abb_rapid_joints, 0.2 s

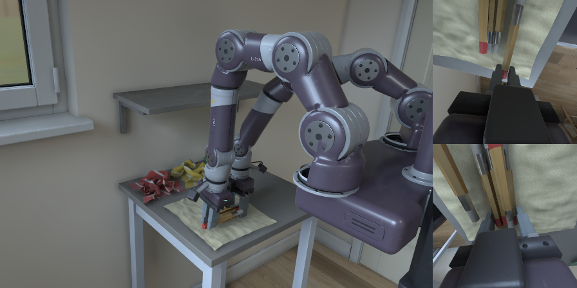R joints -33 58 32 64 0 27 -55, 436 52 796, 0 0 -100, 100 -4 0, 50. L joints 4 35 44 98 -12 -7 -84, 393 205 830, 15 -2 -99, -99 4 -15, 16. Torso joints 773. Base. Camera -284 803 1407, 70 -63 -35, -66 -75 5
T_ROB_R: MoveAbsJ [-32.7,57.9,32.0,63.5,0.0,26.6,-54.9], vmax, fine, tool0;
T_ROB_R: g_MoveTo 50.2;
T_ROB_L: MoveAbsJ [3.6,35.3,44.2,98.5,-11.5,-6.9,-84.3], vmax, fine, tool0;
T_ROB_L: g_MoveTo 16.3;
Set_torso [773.1];
Set_base [0.0,0.0,0.0];

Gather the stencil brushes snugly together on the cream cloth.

T_ROB_R: MoveAbsJ [-32.6,57.8,32.0,63.5,0.1,26.6,-55.0], vmax, fine, tool0;
T_ROB_R: g_MoveTo 47.6;
T_ROB_L: MoveAbsJ [4.1,33.9,47.7,97.2,-8.9,-12.8,-87.7], vmax, fine, tool0;
T_ROB_L: g_MoveTo 9.4;
Set_base [-0.1,-0.1,0.0];
